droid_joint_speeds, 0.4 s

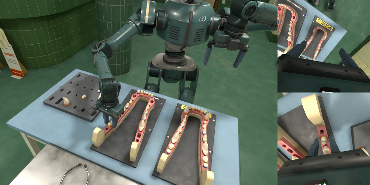R joints 59 41 -53 71 -117 96 47, 550 -326 43, 0 0 -100, -43 -90 0, 33. L joints 116 31 -90 98 -65 100 -110, 416 100 320, 0 0 -100, 0 100 0, 110. Torso joints 442. Base. Camera 1074 -199 677, -76 -2 -64, -8 99 6

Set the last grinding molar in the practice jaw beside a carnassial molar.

[0.05, 0.06, 0.03, 0.09, 0.05, 0.10, 0.02, 0.70, 0.00, 0.00, 0.00, 0.00, 0.00, 0.00, 0.00, 0.00, 0.000, 0.000, 0.000, 0.000]
